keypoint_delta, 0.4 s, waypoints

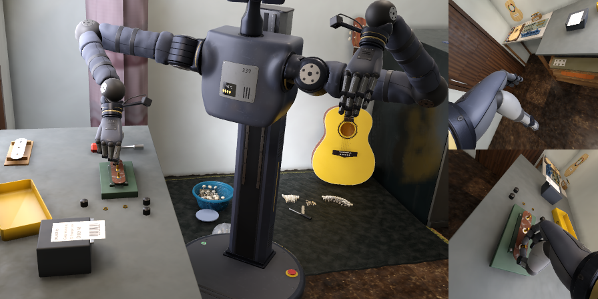R -281 702 1456, 0 100 1, 8 1 -100, 1, tips 17 34 106, 19 57 108, 6 44 65, -9 41 58, -21 40 52. L 325 394 1217, 0 100 0, 45 0 89, 96, tips 15 12 123, 21 -106 124, 4 -106 125, -13 -107 122, -28 -104 102. Camera 740, 2 40 92, 100 -6 0

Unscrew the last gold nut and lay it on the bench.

R501501500491500493506500507t501506497i501493497m500501498r499501499l500501499 L500500500500500500500500500
